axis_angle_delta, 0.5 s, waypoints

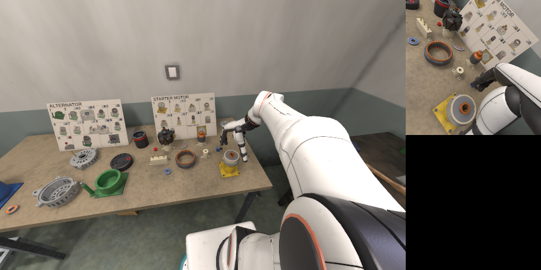R 449 -87 159, -17 -6 -98, 92 34 -18, 135, tips 22 -13 176, 32 147 177, 8 140 179, -14 57 94, -30 55 84. Base. Camera 23 141 655, 74 -13 -66, -17 -98 0

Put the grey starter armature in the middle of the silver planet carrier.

position: 1.0 0.6 0.1; rotation: 0.57 -0.82 -0.01 0.7; gripper: 12.6; thumb: -0.1 0.9 0.0; index: 0.1 -0.8 0.1; middle: 0.1 -0.3 -0.2; ring: 0.0 0.0 0.0; little: 0.0 0.0 0.0
base: 0.0 0.0 0.0
